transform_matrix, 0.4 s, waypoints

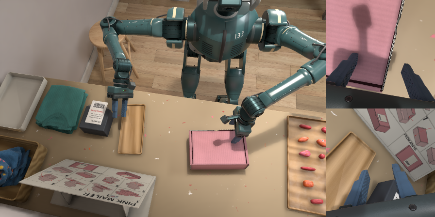R 461 -423 133, 83 -4 -55, 46 -51 73, 40. L 486 63 88, 9 -17 -98, -99 -6 -8, 76. Base. Camera 892 -121 1114, -43 -11 -90, -10 99 -7
right matrix: 0.306 0.462 0.832 0.461 0.862 -0.506 -0.037 -0.423 0.404 0.728 -0.553 0.133; gripper: 0.040
left matrix: 0.050 -0.995 0.087 0.486 -0.984 -0.064 -0.169 0.063 0.174 -0.077 -0.982 0.088; gripper: 0.076
base: 0.000 0.000 0.000

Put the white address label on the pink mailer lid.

right matrix: 0.200 0.475 0.857 0.382 0.966 -0.244 -0.090 -0.476 0.166 0.845 -0.507 0.119
left matrix: 0.050 -0.996 0.079 0.486 -0.984 -0.063 -0.168 0.063 0.173 -0.069 -0.983 0.082
